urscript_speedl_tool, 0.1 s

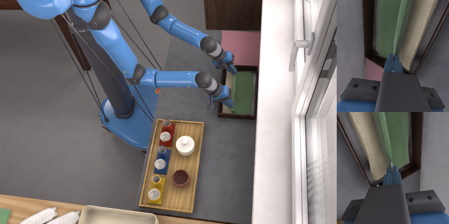R 88 1429 903, 52 85 -8, 84 -53 -14, 2. L 120 1429 1100, 51 85 -9, -84 52 14, 2. Base. Camera 1479, -12 84 52, 99 14 0

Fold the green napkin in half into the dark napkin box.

speedl(in_tool([0.003, -0.049, 0.014, 0.11, 0.00, 0.00]), a=5) # right
rq_move(246) # right
speedl(in_tool([-0.001, 0.048, 0.014, -0.11, 0.02, -0.01]), a=5) # left
rq_move(244) # left
set_base([0.000, 0.000, 0.00])
